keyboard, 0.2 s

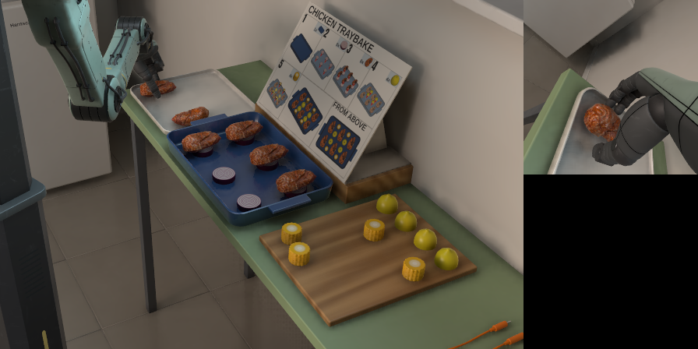R -279 1016 1927, 33 94 8, -25 0 97, 65, tips 19 14 149, 31 99 150, 8 98 150, -13 49 80. Base. Camera 1900, 1 56 83, 100 -2 0

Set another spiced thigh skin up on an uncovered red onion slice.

> f5
